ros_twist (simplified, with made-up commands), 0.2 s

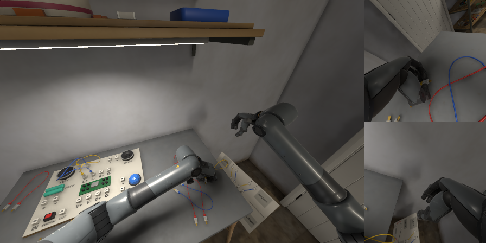R 600 -267 1082, 14 18 -97, 99 1 14, 31, tips 17 23 124, 26 70 125, 6 71 125, -13 40 66. L 465 -121 859, 1 -1 -100, -12 99 -1, 1, tips 17 -32 107, 25 -56 108, 6 -44 67, -13 -41 59. Base. Head 0 36. Camera 137 0 1472, 81 0 -59, 0 -100 0

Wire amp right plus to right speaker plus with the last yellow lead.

right_twist: {linear: {x: 0.000, y: 0.000, z: 0.000}, angular: {x: 0.00, y: 0.00, z: 0.00}}
right_gripper: {position: 0.029}
right_thumb: {thumb_x: 0.000, thumb_y: 0.005, thumb_z: 0.000}
right_index: {index_x: 0.000, index_y: 0.000, index_z: 0.000}
right_middle: {middle_x: 0.000, middle_y: 0.000, middle_z: 0.000}
right_ring: {ring_x: 0.000, ring_y: 0.000, ring_z: 0.000}
left_twist: {linear: {x: -0.001, y: 0.000, z: 0.020}, angular: {x: 0.00, y: 0.00, z: 0.00}}
left_gripper: {position: 0.000}
left_thumb: {thumb_x: 0.000, thumb_y: 0.000, thumb_z: 0.000}
left_index: {index_x: 0.000, index_y: 0.000, index_z: 0.000}
left_middle: {middle_x: 0.000, middle_y: 0.000, middle_z: 0.000}
left_ring: {ring_x: 0.000, ring_y: -0.005, ring_z: -0.002}
cmd_vel: {linear: {x: 0.000, y: 0.000}, angular: {z: 0.00}}
head: {pan: 0.00, tilt: 0.00}
